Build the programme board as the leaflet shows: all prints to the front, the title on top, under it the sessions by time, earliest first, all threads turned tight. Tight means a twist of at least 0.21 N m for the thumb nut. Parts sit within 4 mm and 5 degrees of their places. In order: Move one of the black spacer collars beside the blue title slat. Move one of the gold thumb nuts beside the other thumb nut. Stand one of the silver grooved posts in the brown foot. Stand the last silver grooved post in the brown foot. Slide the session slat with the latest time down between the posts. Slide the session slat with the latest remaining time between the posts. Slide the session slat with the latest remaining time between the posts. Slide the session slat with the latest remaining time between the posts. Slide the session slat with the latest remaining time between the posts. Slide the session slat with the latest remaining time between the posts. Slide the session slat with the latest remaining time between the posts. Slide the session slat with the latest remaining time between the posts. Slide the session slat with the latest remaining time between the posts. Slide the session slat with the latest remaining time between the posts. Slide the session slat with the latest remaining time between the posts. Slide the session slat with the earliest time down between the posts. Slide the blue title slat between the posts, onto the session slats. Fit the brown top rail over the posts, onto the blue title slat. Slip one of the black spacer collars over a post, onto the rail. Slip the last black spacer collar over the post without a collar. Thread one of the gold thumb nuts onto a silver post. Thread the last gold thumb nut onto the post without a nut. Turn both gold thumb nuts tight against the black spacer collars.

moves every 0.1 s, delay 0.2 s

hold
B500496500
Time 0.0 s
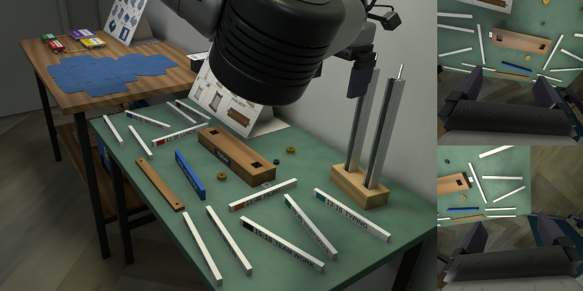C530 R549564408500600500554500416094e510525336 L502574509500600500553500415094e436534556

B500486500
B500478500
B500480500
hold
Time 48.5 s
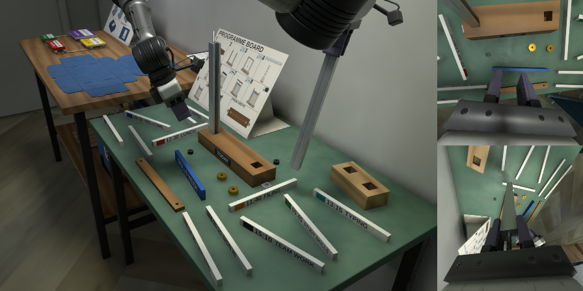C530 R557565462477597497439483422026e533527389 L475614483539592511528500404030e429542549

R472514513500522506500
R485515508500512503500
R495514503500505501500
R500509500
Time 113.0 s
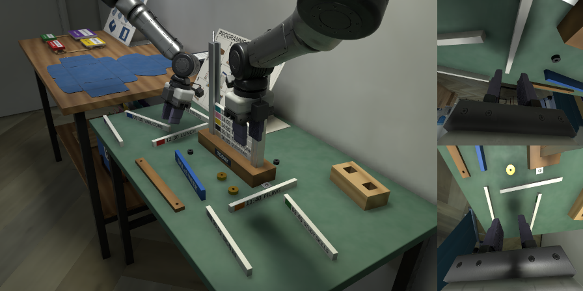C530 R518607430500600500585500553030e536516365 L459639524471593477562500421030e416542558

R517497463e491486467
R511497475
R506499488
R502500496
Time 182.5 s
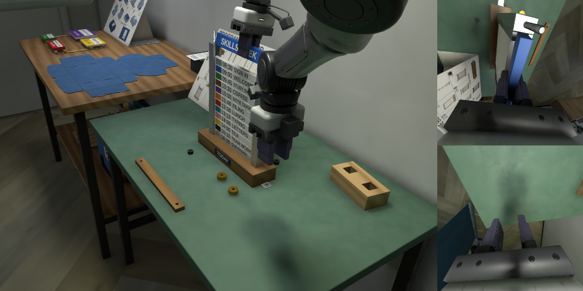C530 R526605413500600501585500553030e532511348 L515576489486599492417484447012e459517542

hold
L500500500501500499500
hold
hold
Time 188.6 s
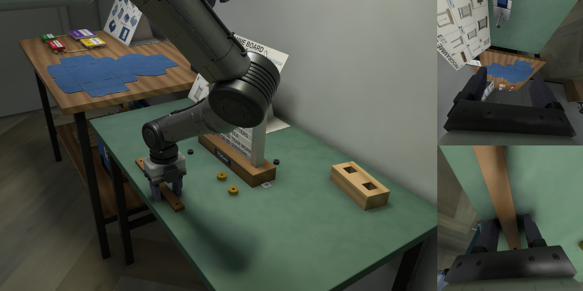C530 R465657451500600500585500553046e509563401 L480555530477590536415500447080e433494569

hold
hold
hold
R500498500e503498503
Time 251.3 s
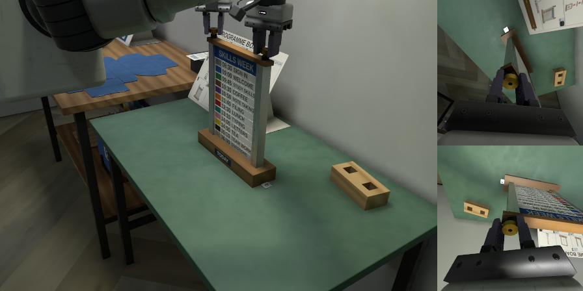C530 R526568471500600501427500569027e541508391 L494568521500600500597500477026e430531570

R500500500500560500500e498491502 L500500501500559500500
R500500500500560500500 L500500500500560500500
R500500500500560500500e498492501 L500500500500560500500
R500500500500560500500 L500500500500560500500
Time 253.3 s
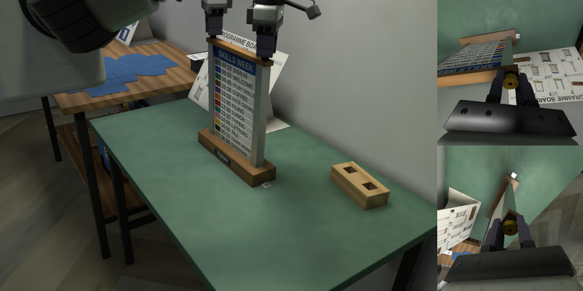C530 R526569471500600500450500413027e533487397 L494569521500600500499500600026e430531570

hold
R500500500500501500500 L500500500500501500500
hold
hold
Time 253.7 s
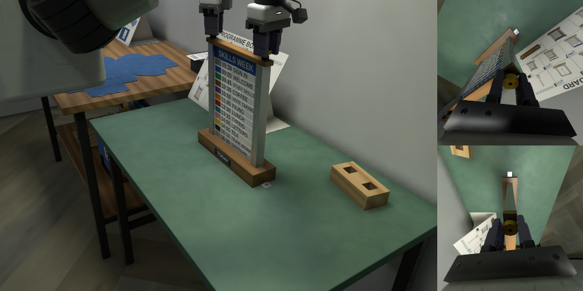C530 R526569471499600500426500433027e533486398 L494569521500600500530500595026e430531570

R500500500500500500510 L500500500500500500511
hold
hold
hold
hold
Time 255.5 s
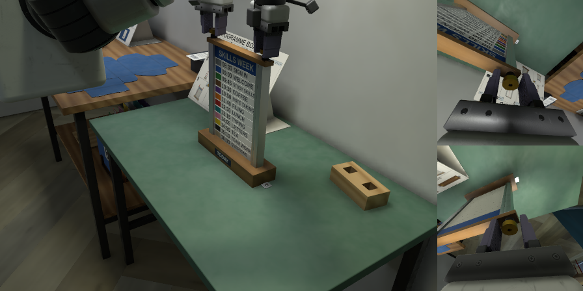C530 R526569471500600500546500411037e537494395 L494569521500600500415500553037e430531570

R500500500500441500500 L500500500500440500500
R500500500500440500500e503508498 L500500500500441500500e500498500
R500501500500440500500 L500500500500440500500
R500500501500440500500 L500500500500440500500
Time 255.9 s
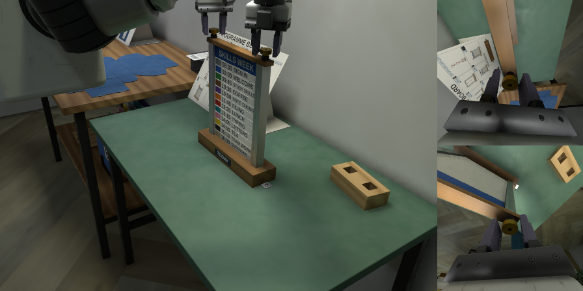C530 R526568471500600500598500478037e538498394 L494569521500600500405500469037e430531570

R500501500500440500500e502508498 L500500500500440500500
R500500500500441500500 L500500500500441500500
R500500500500440500500e502506498 L500500500500440500500e500498500
R500500500500440500500 L500500500500440500500
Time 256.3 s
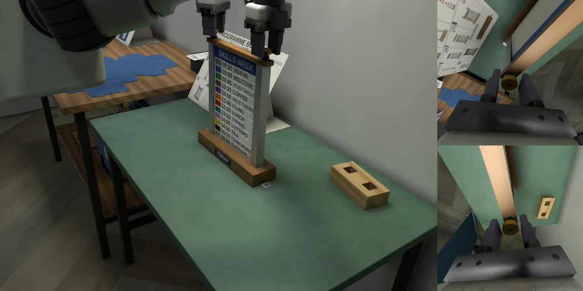C530 R526569471500600500579500561037e539502393 L494569521500600500462500407037e430531570

R500500500500440500500 L500500500500440500500
R500501500500441500500e502508498 L500500500500441500500
R500500500500441500500 L500500500500441500500
R500499500500440500500e501504499 L500500500500440500500e499498501
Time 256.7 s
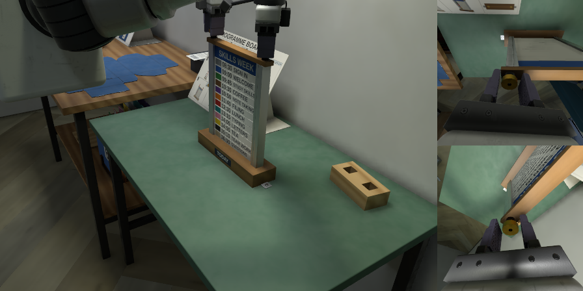C530 R526569471500600500504500600037e541506392 L494569521500600500547500412037e430531570

R500500500500440500500 L500500500500440500500
R500500500500441500500e501505499 L500499500500441500500
R500500500500454500500 L500500500500454500500
R500500500500476500500 L500500500500476500500
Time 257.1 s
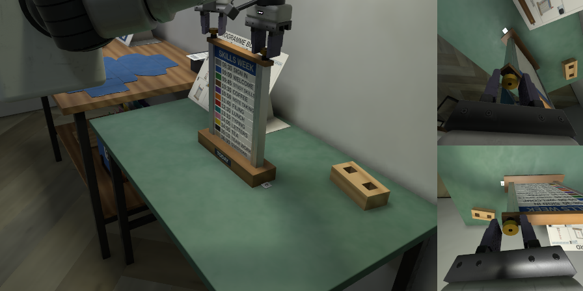C530 R526569471500600500426500567037e541508392 L494569521500600500598500479037e430531570

hold
hold
hold
R500500500500500500481 L500500500500500500482
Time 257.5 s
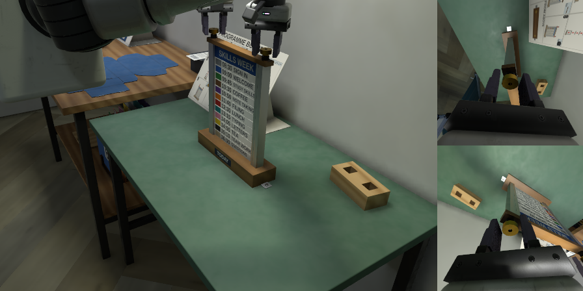C530 R526569471500600500405500530037e541510391 L494569521500600500598500522037e430532570

hold
hold
hold
hold
hold
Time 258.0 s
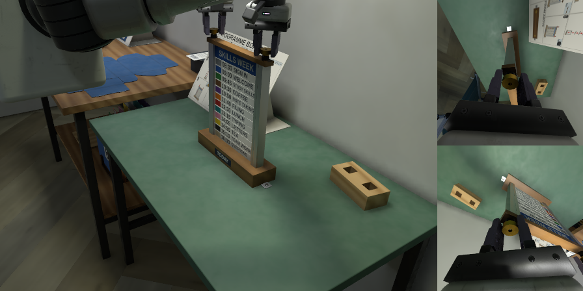C530 R526569471500600500405500531027e541510391 L494569521500600500598500522028e430532570

R500500500500513500500 L500500500500514500500
R500500500500537500500e499495500 L500500500500537499500
R500500500500554500500 L500500500500553499500
R500500500500559500500e498492501 L500500500500559500500e498497499
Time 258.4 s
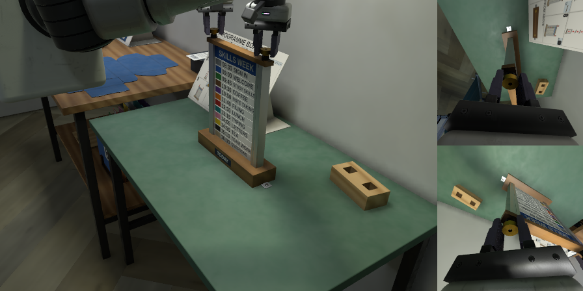C530 R526569471500600500407500537027e541510391 L494569521500600500599500515027e430532570

R500500500500559500500 L500500500500560500500
R501500500500560500500e498491501 L500500500500560500500
R501500500500551500500 L500500500500551500500
R500500500500536500500 L500500500500536500500
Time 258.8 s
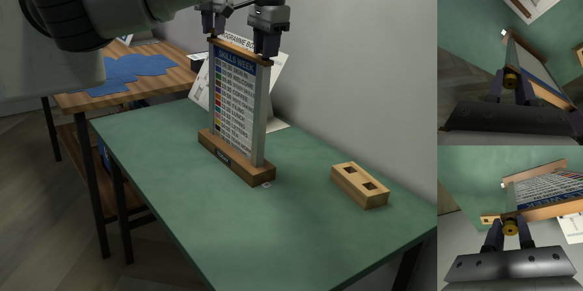C530 R526569471500600500463500593027e541507392 L494569521500600500578500438027e430531570

R500500500500524500500 L500500500500524500500
R500500500500520499500 L500500499500520500500
R500500500500520500500 L500500499500520500500
R500500500500520500500 L500500500499520500500
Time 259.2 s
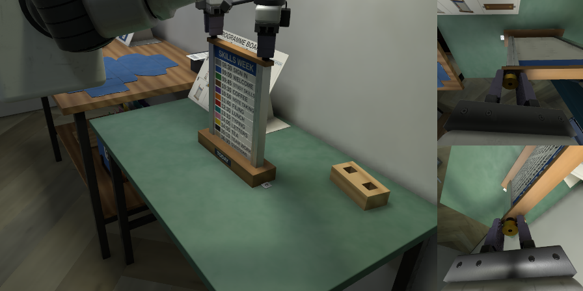C530 R526569471500600500520500598027e540505392 L494569521500600500532500405027e430531570

R500500500500529500500e498493502 L500500500499528500500
R500500500500543500500 L500500500500543500500e500497500
R500500499500555500500 L500500500500555500500
R500499499500559500500 L500501500500559500500
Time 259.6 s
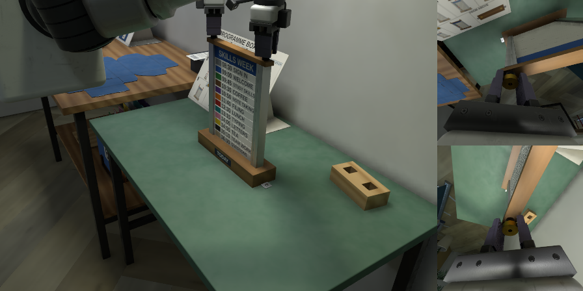C530 R526569471500600500552500586027e540504392 L494569521500600500499500400027e430532570

R500499500500560500500e497491503 L500501500500560500500
R500499500500560500500 L500501499500560500500
R500499500500551500500 L500501499500552500500
R500499500500536500500e497493502 L500501500500536500500
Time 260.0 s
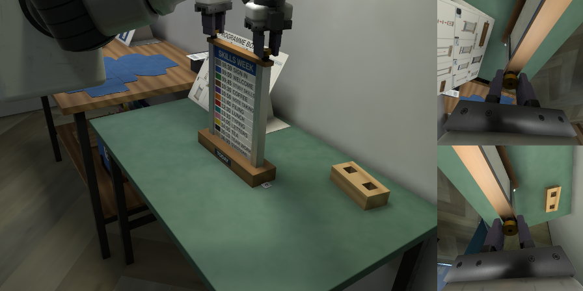C530 R526569471500600500598500520027e539500393 L494569521500600500426500433027e430531570

R500499500500525500500 L500501500500525500500e500498500
R500499500500520500500 L500501500500520500500
R500499500500519500500 L500501500500520500500
R501499500500520500500 L500501500500520500500
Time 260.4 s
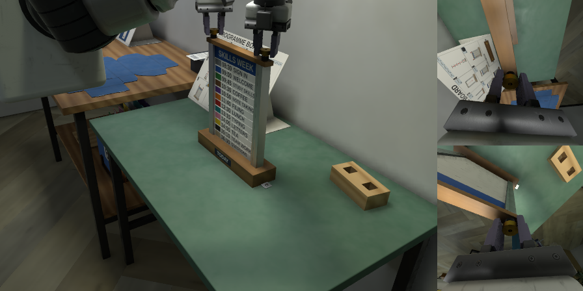C530 R526569471500600500593500463027e538497394 L494569521500600500401500485027e430531570

R500499500500529500500 L500501500500528500500
R500499500500544500500e496491503 L500501499500544500500
R500499500500555500500 L500501499500555500500
R500499500500559500500e494486504 L500501500500559500500e500498500
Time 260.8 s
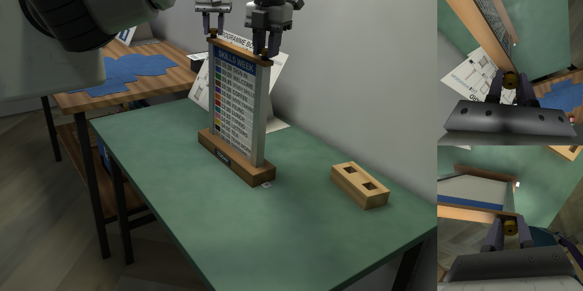C530 R526569471500600500575500434027e538496394 L494569521500600500402500519027e430531570

R500499499500559500500 L500501500500560500500
R500499499500559500500 L500501500500560500500
R500499500499552500500e494488505 L500501500500552500500
R500499500499536500500 L500501500500536500500
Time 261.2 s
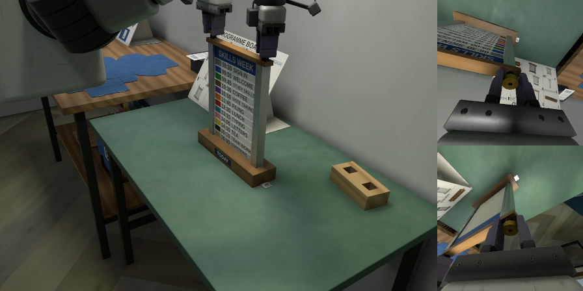C530 R526569471500600500503500400027e535491396 L494569521500600500448500585027e430531570

R500499500500524500500 L500501500500524500500
R500499500500520500500 L500501500500520500500
R500499500500520500500 L500501499500520500500
R500499500500520500500 L500501500500520500500e500496500
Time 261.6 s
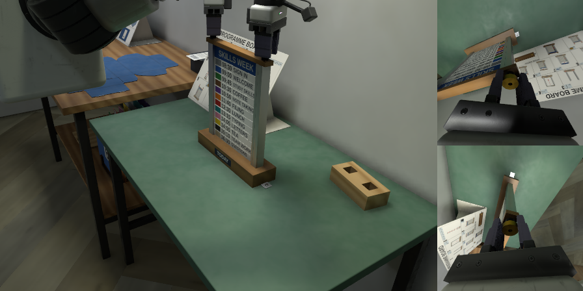C530 R526569471500600500448500415027e534488397 L494569521500600500503500600027e430531570

R500499500500515500500 L500501500500515500500
R500499500500507500500 L499501500500507500500
R500499500500502500500
hold
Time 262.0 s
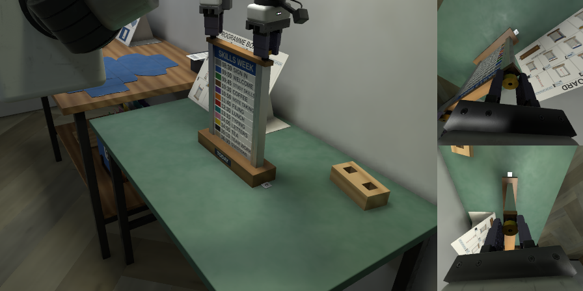C530 R526569471500600500427500432027e533486398 L494569521500600500530500596027e430530570

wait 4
R500498500
hold
hold
hold
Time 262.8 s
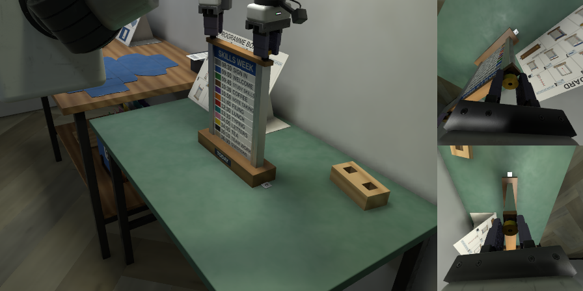C530 R526569471500600500426500433027e533486398 L494569521500600501531499595027e430530571

R500500500500500500510 L500501500500500500510
hold
hold
hold
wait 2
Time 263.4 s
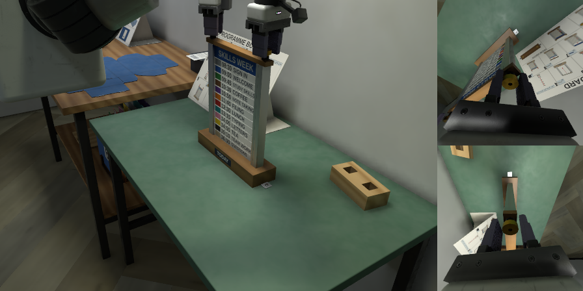C530 R526568471500600500426500433037e533486398 L494569521500600501532499595032e430530571

R500500499500487500500 L501499500500486500500
R499500499500464500500e503506497 L501499500499463500500
R499500500500447500500 L500500500499447500500
R500500500500441500500 L500500500500441500500
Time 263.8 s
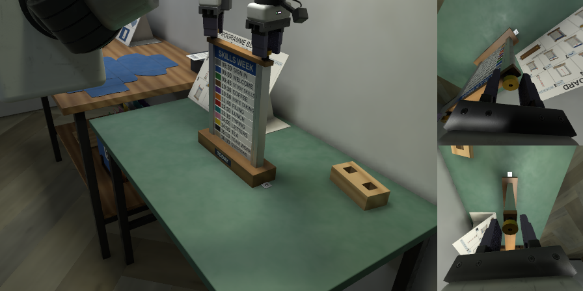C530 R526568471500600500430500428037e533487397 L494569521500600501525499597037e430531570

R500500500500440500500e506513495 L500500500500440500500
R500500499500440500500 L501500500500440500500
R500500500500440500500e505511496 L500500500500440500500e500499501
R500501500500441500500 L500500500500440500500
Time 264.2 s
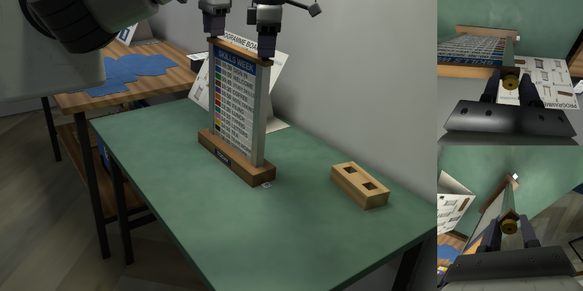C530 R525568471500600500504500400037e536492395 L494569521500600500446500584037e430531570

R500500500500440500500e504510497 L500500500500440500500
R500500500500440500500 L500501500500440500500
R501500500500440500500e503508498 L500500500500440500500e500498500
R500501500500440500500 L500500500500440500500
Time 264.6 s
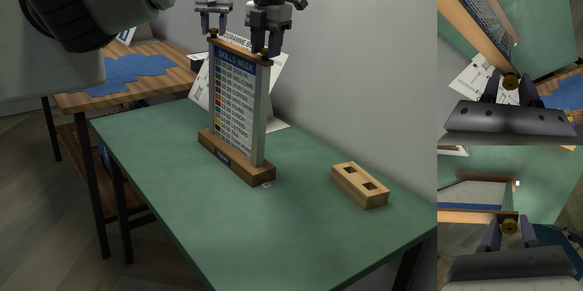C530 R525568470500600500579500439037e538497394 L494569521500600500401500513037e430531570

R500500500500440500500 L500499500500440500500
R500500500500441500500e502508499 L500500500500441500500
R500500500500441500500 L500500500500441500500
R500500501500440500500e502506499 L500500500500440500500e500499500
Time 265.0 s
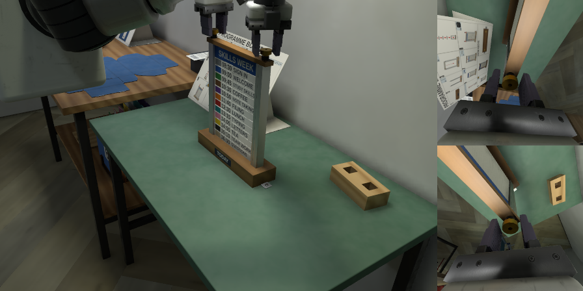C530 R526568470500600500595500533037e539502392 L494569521500600500435501424037e430532570

R500500500500440500500 L500500500500440500500
R500500500500441500500 L500500500500440500500
R500501500500441500500e502508498 L500501500500440500500
R500500500500440500500 L500500500500440500500e499498501
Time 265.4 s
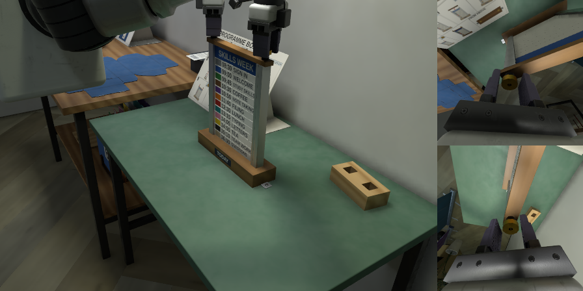C530 R526568471500600500546500589037e540504392 L494569521500600501505501400037e430531570

R500499500501440500500e501504498 L500499500500440500500
R500500500501440500500 L500499500500441500500
R500500500500440500500 L500500500500441500500
R500501500500441500500e501506500 L500501500500440500500
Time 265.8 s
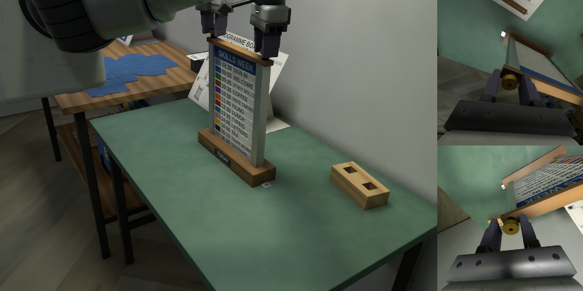C530 R526568471500600501452499588037e541508391 L494569521499600500586501449037e430531570

R500500500500454500500 L500500500500453500500
R500500500500476500500 L500500500500477500500
L500500500500494500500
hold
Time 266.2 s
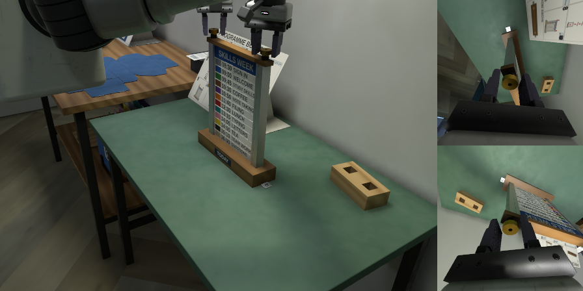C530 R526568471500600500407500537037e541509391 L494569521499600500599501516037e430532570

hold
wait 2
R500501500
hold
hold
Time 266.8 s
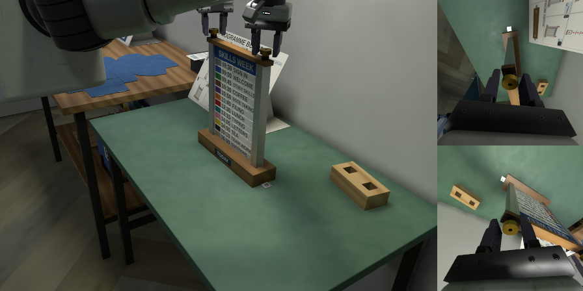C530 R526569471499600500405499531037e541510391 L494569521499600500598501521037e430532570

hold
R500500500500500500463 L500500500500500500463
hold
hold
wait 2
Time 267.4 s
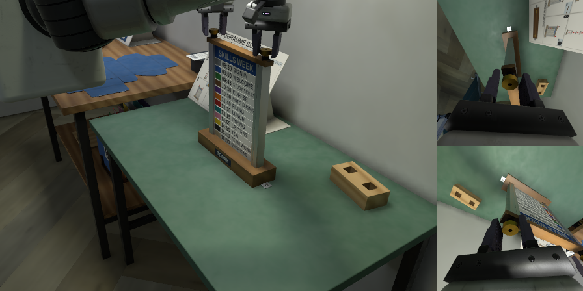C530 R526569471499600500405499531028e541510391 L494569521499600500598501521037e430532570

hold
hold
hold
R500500500500512500500 L500500500500512500500
R500500500500534499500 L500500500500534499500
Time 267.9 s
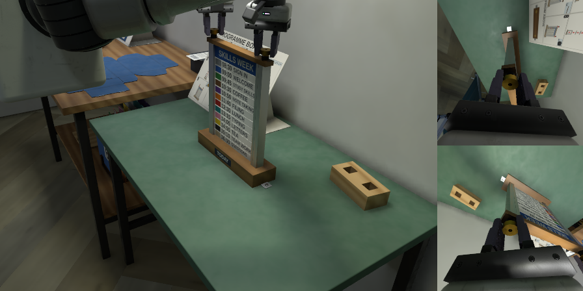C530 R526569471499600500405499531025e541510391 L494569521499600500598501521027e430532570

R500500500500550499500e498492502 L500500499500550499500
R500500500500556500500 L500500500500555499500
R501500500499557500500 L500500500500556500500e500497500
R501500500499557500500 L500500500500556500500
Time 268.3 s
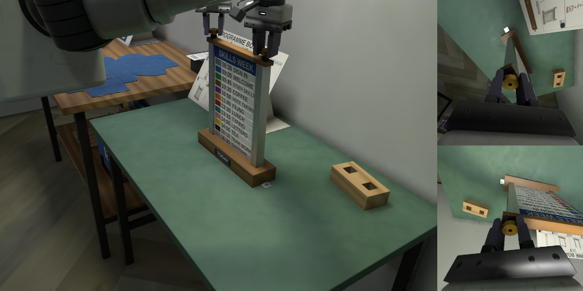C530 R525569471500600501433499574025e541508391 L494569521500600500595500470027e430532570

R500500500499556500500e498492503 L500500500500556500500
R500500499499556500500 L500500500500556500500
R500500499499556500500 L500500499500556500500
R500500499499557500500e498492502 L500500499499557500500
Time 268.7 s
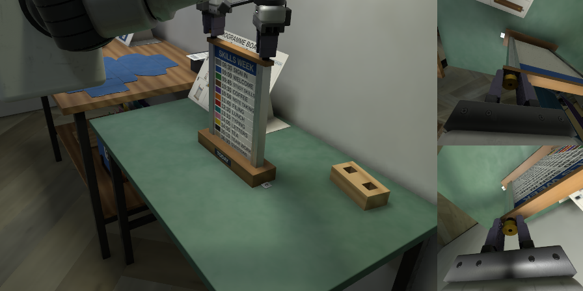C530 R526569471500600500499500600025e541506392 L494569521500600500552500415027e430532570

R500500500499556500500 L500500500499557500500
R500500500499556500500e497490503 L500500500500556500500e500497500
R500500499499556500500 L500500500500556500500
R500500499500556500500e497491502 L500500500500556500500
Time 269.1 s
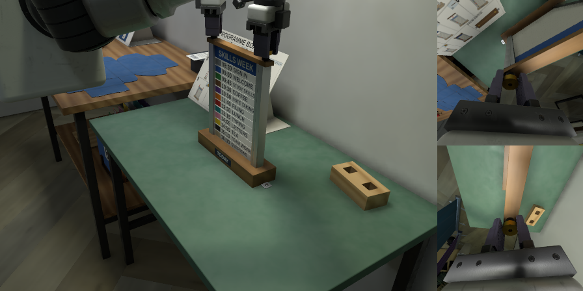C530 R526569471500600500572500569025e540503392 L494569521500600500473500404027e430532570

R500500500500557500500 L500500500500556500500
R500500500500556500500e497490503 L500500499500556500500
R500500500500556500500 L500500499500556500500
R500500500500556500500e496489503 L500499500500556500500
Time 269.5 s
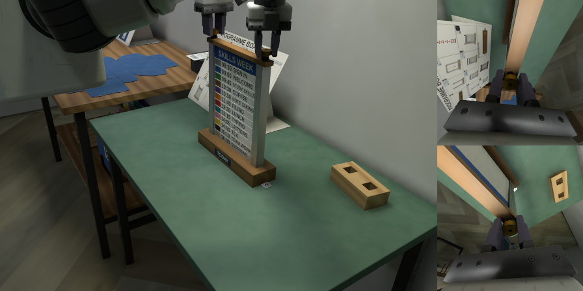C530 R526569471500600500599500484025e538499393 L494569521500600500407500463027e430532570

R500500500500545500500 L500499500500544500500
R500500500500523500500 L500499500500523500500
hold
hold
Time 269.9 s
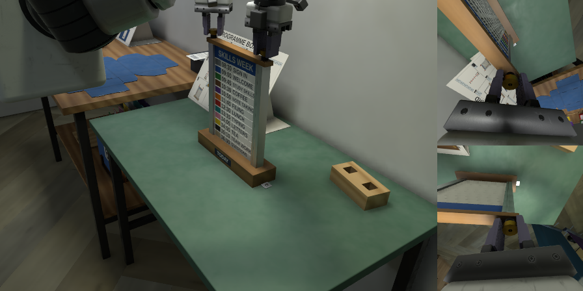C530 R526569471500600500569500427025e537496394 L494569521500600500404500527027e430532570

hold
hold
hold
L501499500
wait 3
